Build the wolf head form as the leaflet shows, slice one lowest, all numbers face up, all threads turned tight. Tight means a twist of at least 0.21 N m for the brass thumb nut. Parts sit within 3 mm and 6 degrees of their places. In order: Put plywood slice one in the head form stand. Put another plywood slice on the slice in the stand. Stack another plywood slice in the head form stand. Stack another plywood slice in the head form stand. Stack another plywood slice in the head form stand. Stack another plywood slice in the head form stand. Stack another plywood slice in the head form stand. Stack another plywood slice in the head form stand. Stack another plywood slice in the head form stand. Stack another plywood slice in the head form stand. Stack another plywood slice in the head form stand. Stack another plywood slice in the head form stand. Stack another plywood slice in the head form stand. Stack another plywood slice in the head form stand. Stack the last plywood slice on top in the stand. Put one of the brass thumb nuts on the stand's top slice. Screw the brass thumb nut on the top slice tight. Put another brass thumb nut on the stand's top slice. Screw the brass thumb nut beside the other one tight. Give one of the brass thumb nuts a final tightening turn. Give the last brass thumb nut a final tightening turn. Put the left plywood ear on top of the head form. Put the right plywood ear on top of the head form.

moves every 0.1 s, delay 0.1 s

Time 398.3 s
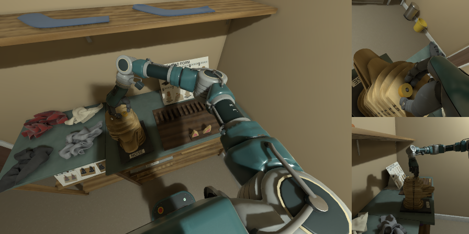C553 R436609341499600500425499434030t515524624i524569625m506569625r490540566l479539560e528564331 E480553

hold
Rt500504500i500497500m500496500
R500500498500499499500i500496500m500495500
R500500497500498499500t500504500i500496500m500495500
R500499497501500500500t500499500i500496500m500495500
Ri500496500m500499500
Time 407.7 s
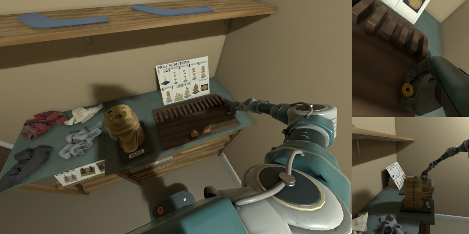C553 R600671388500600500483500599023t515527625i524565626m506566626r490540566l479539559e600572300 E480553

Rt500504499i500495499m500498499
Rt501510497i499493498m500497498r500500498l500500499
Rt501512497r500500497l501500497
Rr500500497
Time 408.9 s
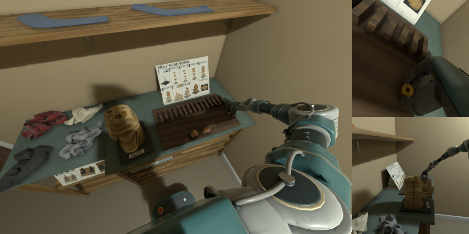C553 R600670388500600500482500598021t515528624i524563626m506563625r490540558l479541553e600572300 E480553

R491474497500498499500t502510498r499501499l500501499
R480471492500493499500e509479496
R468471488500489500500e509478494
R459470486500487500500t502512497i499493498r500502499l500500499e509481492
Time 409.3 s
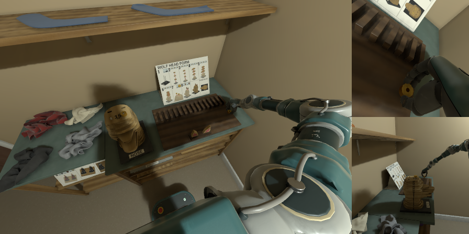C553 R598663388501600500480500598021t515528624i524563626m506563625r490541557l478542552e603564298 E480553

R454469485499486500500t501513497i499492498m500496499
R453469484499485500500t502514496m500495498
R453469484500485500500
R452469484500484501500i498491497
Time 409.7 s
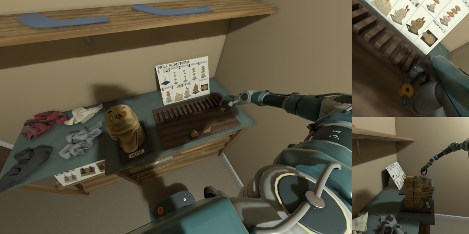C553 R578650382501600500458500591020t515528624i524564626m507564625r490543556l478542551e607557294 E480553

R452470484500484501500
R453470485500485500500
R454470485499485500500
R454470484499485500500
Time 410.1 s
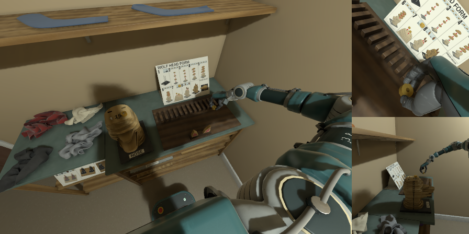C553 R558637376501600501439500579020t515528624i524563626m507563625r490543556l478542551e609555291 E480553

R453470485500485500500
R453470485500484500500
R454470484499484501500e492494514
R454470484499485501500e491493515
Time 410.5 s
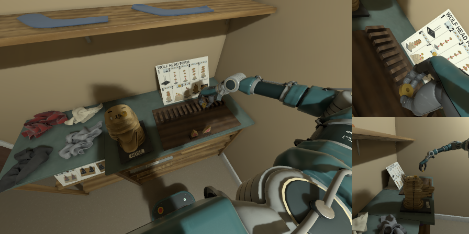C553 R539625370501600501422500563020t515528624i524563626m507563625r490543556l478542551e607553294 E480553

R454470485500485500500e488494517
R454470485500485500500e485495519
R454470485500485500500e482492521
R454471485500485500500e480491522
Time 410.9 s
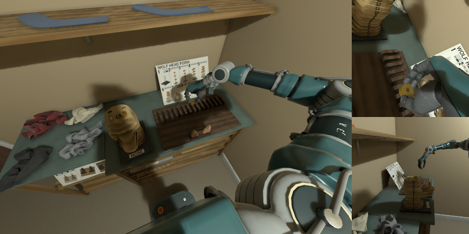C553 R519612364501600501410500544020t515528624i524563626m507563625r490543556l478542551e602551302 E480553

R453472484500484500500e476491524
R452475484500484501500e474492524
R450480484500484501500
R449485483500483500500
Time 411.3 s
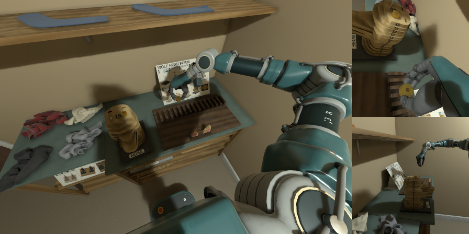C553 R500600358501600501402500522020t515528624i524563626m507563625r490543556l478542551e592546312 E480553

R447491482500482500500
R446496482500482500500e458498525
R447500483499483500500e455498523
R447502483500483500500
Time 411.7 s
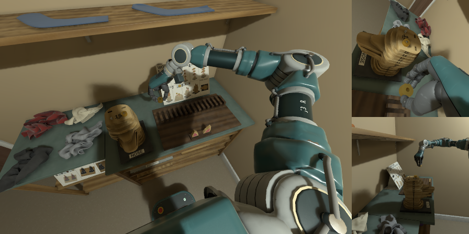C553 R477596351501600501400501496020t515528624i524563626m507563625r490543556l478542551e576545323 E480553

R447504482500483501500
R447504482500482501500
R447504482500482500500e444508512
R447504482500482500500e444505507
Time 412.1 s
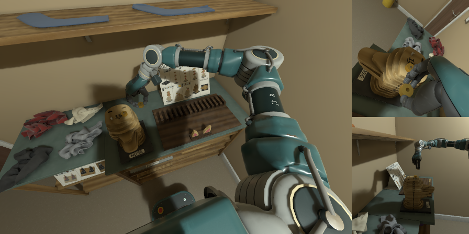C553 R455598344500600500405500470020t515528624i524563626m507563625r490543556l478542551e554547331 E480553

R447504482500483501500e443505503
R449504483501484501500
R454502485501485500500
R464503487500488500500
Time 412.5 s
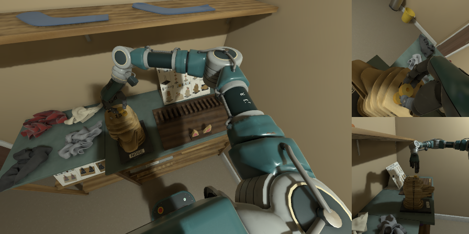C553 R435599338500600500414500449020t515528624i524563626m507563625r490543556l478542551e530548332 E480553

R475501490500492500500
R488500495500496501500
hold
R501500499
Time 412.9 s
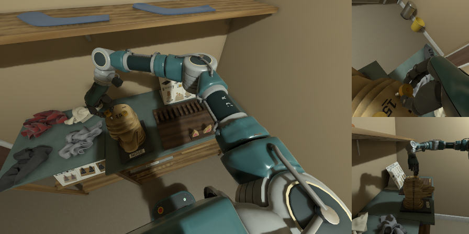C553 R422600334500600500423500436020t515528624i524563626m507563625r490543556l478542551e516551330 E480553

R501500498501500500500
R500500498
hold
hold
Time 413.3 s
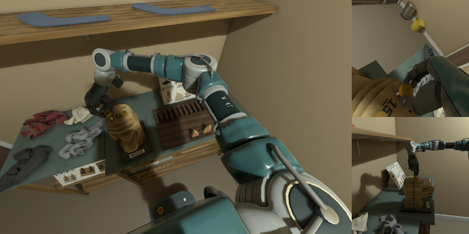C553 R422600334500600501423500436020t515528624i524563626m507563625r490543556l478542551e516551330 E480553

hold
R500500500
R501501500
hold
hold
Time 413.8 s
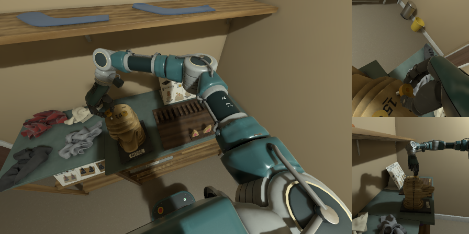C553 R422600334500600501423500436020t515528624i524563626m507563625r490543556l478542551e517551330 E480553

hold
R499501498
R499503498499500499500
R499505498
R499506498499500499500
R499505498499500500500
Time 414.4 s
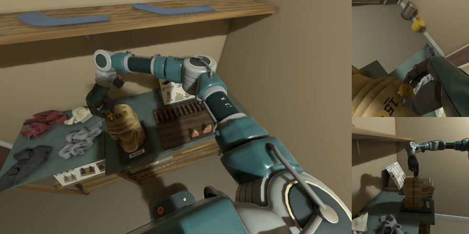C553 R422602334501600500423500436020t515528624i524563626m507563625r490543556l478542551e516552330 E480553

R499505498499500500500
R499505498
R499506498e498500499
R500505499
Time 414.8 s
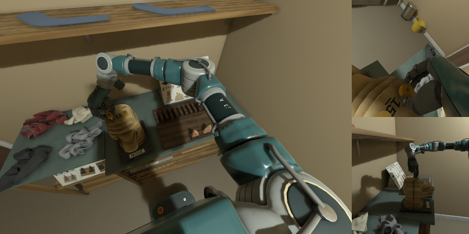C553 R422604334501600498423500436020t515528624i524563626m507563625r490543556l478542551e515554330 E480553

R500505499
R500506498t501513497m499496499
hold
hold
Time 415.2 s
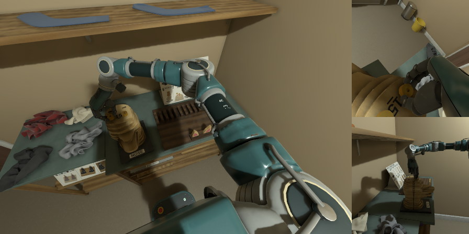C553 R422608334501600498423500436020t515528624i524563626m506563625r490543556l478542551e515555330 E480553

R499500499500521499500
R499500499500542499500
R500500498500544501500e527466504
R500500498500538501500
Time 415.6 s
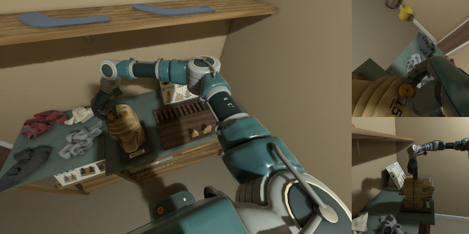C553 R422608334502600498408501461020t515528624i524563626m506563625r490543556l478542551e522552332 E480553

R500500499500535500500
R500500499500533500500
R500500499500532500500t503512497i499492498e490467492
R500501498500532499500e491484495
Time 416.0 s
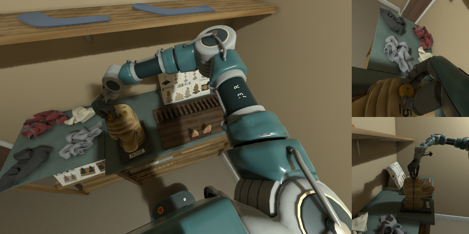C553 R422607334499600498401499513020t514528624i524563626m506563625r490543556l478542551e524534330 E480553

R500501498500534499500m500497499e494507501
R499500498500540500500e492524504
R499500499501547500500
R499500499501552500500t504511498
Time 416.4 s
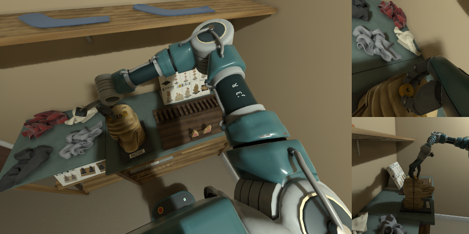C553 R422608334499600498420500560020t514528624i525563626m506564625r490543556l478542551e521534330 E480553

R498500498501554500500i498493498
R499500499500555500500e453503484
R498499499500555499500t504511497i498494498m501498499e456520485
R498499498500555499500t504510497e458544486
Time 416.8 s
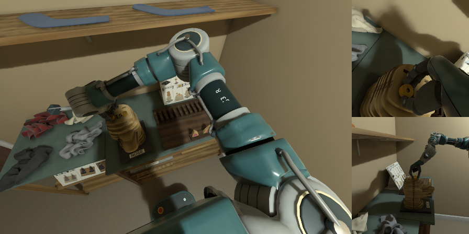C553 R422608335497600500484500599021t514527625i524562626m506563625r490543556l478542551e506536326 E480553

R499500498500552499500t503507499i499496499m500499500e463545484
R499503499499534498500t502502500i500499500
R499505499499511497500t501500500i500501500m499500500
R500504499499482498500t501499500i500501500m500501500
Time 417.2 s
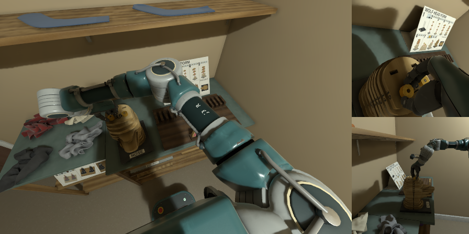C553 R422608335498600501550500587022t513527625i524562626m506564625r490543556l478542551e492550320 E480553

R500503498499459498500t501498500i500503500m500501500e530505518
R502501499499449499500t500497500i500503500m500502499
R502500499499447500500t500496500i500506500m500504499r500499501l500499501
R501499498499446500500t500498500r500499502e547496518
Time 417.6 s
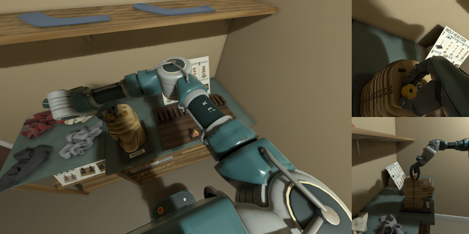C553 R422609335500600500505500600026t515524625i524565626m506566625r490543556l478542551e502551325 E480553

R501500498499446500500t500501500r500498506l501498505
R500500498500447500500r500499504l501499504
R500501499499448501500r500499506l501499506
R500500499499453501500r500499505e527500505
